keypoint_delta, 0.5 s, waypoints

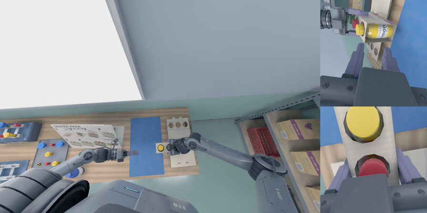R 64 853 4, -34 94 -3, -8 0 100, 74. L -166 791 -31, 91 41 6, -41 91 0, 36. Base. Head 15 69. Camera 970, 0 93 36, 100 0 0

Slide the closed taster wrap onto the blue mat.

R428501502499500509500499490 L424467487453556498501527500 B500500500 E500500
